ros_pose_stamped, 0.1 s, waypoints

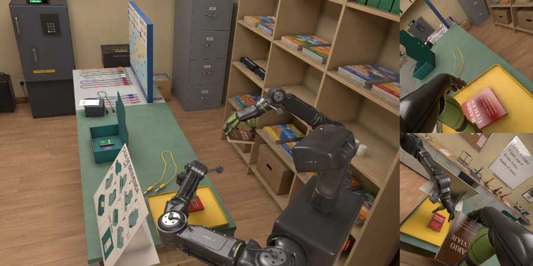R 461 -284 1183, 11 13 -98, 64 75 18, 96, tips 16 -17 120, 21 109 123, 4 108 124, -13 108 121, -28 102 104. L 554 -92 938, -1 0 -100, -84 55 1, 96, tips 15 10 124, 21 -103 125, 4 -104 125, -13 -104 122, -27 -99 105. Base. Camera -92 778 1899, 50 -69 -52, -78 -62 7
right_pose: {position: {x: 0.4607, y: -0.2842, z: 1.1834}, orientation: {x: 0.344, y: 0.935, z: 0.083, w: 0.031}}
right_gripper: {position: 0.0960}
right_thumb: {thumb_x: 0.0159, thumb_y: -0.0168, thumb_z: 0.1204}
right_index: {index_x: 0.0211, index_y: 0.1088, index_z: 0.1229}
right_middle: {middle_x: 0.0041, middle_y: 0.1084, middle_z: 0.1242}
right_ring: {ring_x: -0.0127, ring_y: 0.1082, ring_z: 0.1205}
right_little: {little_x: -0.0280, little_y: 0.1016, little_z: 0.1038}
left_pose: {position: {x: 0.5538, y: -0.0922, z: 0.9383}, orientation: {x: 0.476, y: -0.879, z: -0.001, w: 0.005}}
left_gripper: {position: 0.0960}
left_thumb: {thumb_x: 0.0148, thumb_y: 0.0103, thumb_z: 0.1235}
left_index: {index_x: 0.0207, index_y: -0.1026, index_z: 0.1253}
left_middle: {middle_x: 0.0039, middle_y: -0.1035, middle_z: 0.1251}
left_ring: {ring_x: -0.0126, ring_y: -0.1038, ring_z: 0.1221}
left_little: {little_x: -0.0269, little_y: -0.0992, little_z: 0.1049}
base: {forward: 0.0000, left: 0.0000, turn_left: 0.000}

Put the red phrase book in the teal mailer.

right_pose: {position: {x: 0.4611, y: -0.2828, z: 1.1842}, orientation: {x: 0.344, y: 0.935, z: 0.083, w: 0.031}}
right_thumb: {thumb_x: 0.0137, thumb_y: -0.0045, thumb_z: 0.1225}
right_index: {index_x: 0.0210, index_y: 0.0951, index_z: 0.1275}
right_middle: {middle_x: 0.0038, middle_y: 0.1026, middle_z: 0.1249}
right_ring: {ring_x: -0.0126, ring_y: 0.1033, ring_z: 0.1217}
right_little: {little_x: -0.0280, little_y: 0.1026, little_z: 0.1033}
left_pose: {position: {x: 0.5538, y: -0.0901, z: 0.9385}, orientation: {x: 0.476, y: -0.879, z: -0.002, w: 0.005}}
left_thumb: {thumb_x: 0.0150, thumb_y: 0.0104, thumb_z: 0.1232}
left_index: {index_x: 0.0207, index_y: -0.1038, index_z: 0.1248}
left_middle: {middle_x: 0.0039, middle_y: -0.1037, middle_z: 0.1251}
left_ring: {ring_x: -0.0126, ring_y: -0.1040, ring_z: 0.1220}
left_little: {little_x: -0.0277, little_y: -0.1025, little_z: 0.1029}
base: {forward: 0.0000, left: -0.0003, turn_left: 0.000}
